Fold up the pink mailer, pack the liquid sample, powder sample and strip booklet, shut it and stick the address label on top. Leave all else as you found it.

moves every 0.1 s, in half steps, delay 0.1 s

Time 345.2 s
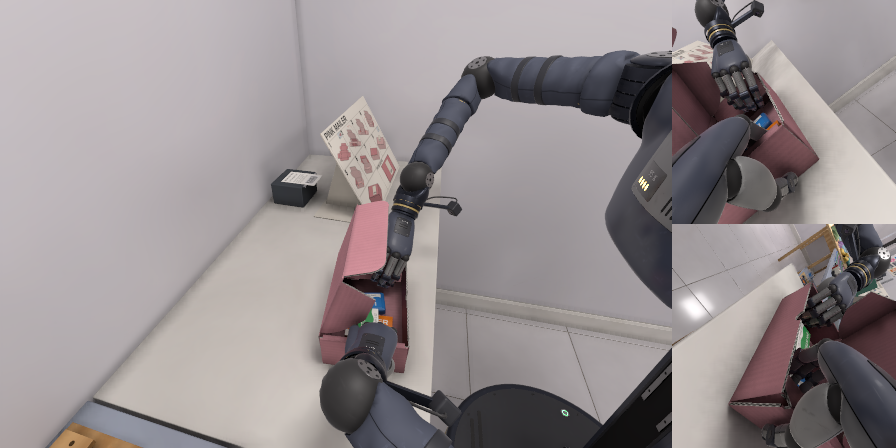C534 R523624384465594500482493402048t513514625i521577625m504577626r487577621l473573609e586539459 L514629331505597523471523407005t516458623i521437624m504440625r488437621l472440610e556592243

R505514519r500497500
R505514519
R505512519 Ll501501500
Rm501487496r501496500
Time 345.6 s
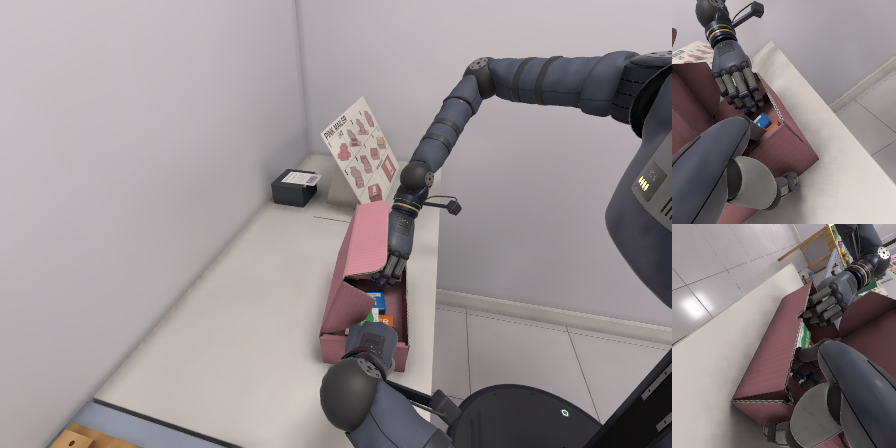C534 R523625385465594500482493402048t513517625i522579625m503579627r487580621l473573609e588539460 L514629331506597523471523407005t516458623i521437625m504440625r488437621l473440609e556592243

hold
R503510515
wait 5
R502506500t502513498i499486498m500491497r500497500
R498504489t501503500i500497500m500498500r500499500e485494491
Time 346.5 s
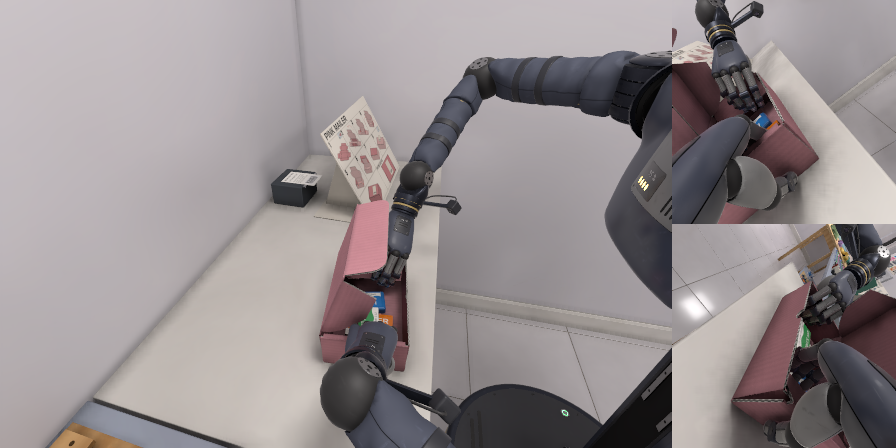C534 R523625385465594500482493402048t513517625i522580625m504579627r487580620l473573609e587539460 L514629331505597523471523407005t516458623i521437625m504439625r488437621l473440609e556592243

R497502483496500497500t500499500i500502500m500502500r500502500l500501500e485496491
R497500481494500499500t500499500i500504500m500503500r500504500l500503500e496508497 Li499510497
R501492486488500500500t500499500i500504500m500504500r500505500l500504500e513520506 Lt499492497
R501482492483500503500t501497500i500505500m500505500r500506501l500508500e532530516 Lm500507497
